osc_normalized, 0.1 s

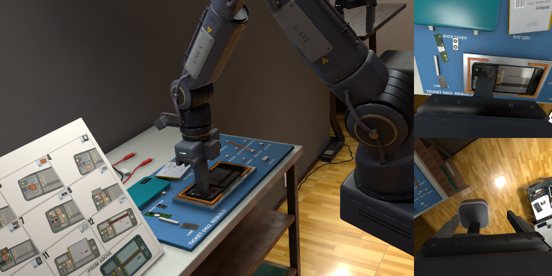R 437 -183 266, 0 0 -100, 0 -100 0, 110. L 377 392 42, 0 0 -100, 39 -92 0, 0. Base. Camera -434 877 557, 78 -49 -39, -57 -82 -10

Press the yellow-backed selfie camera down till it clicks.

[0.000, 0.000, 0.000, 0.000, 0.000, 0.000, -1.00, 0.000, 0.000, 0.000, 0.000, 0.000, 0.000, 1.00, 0.000, 0.000, 0.000]
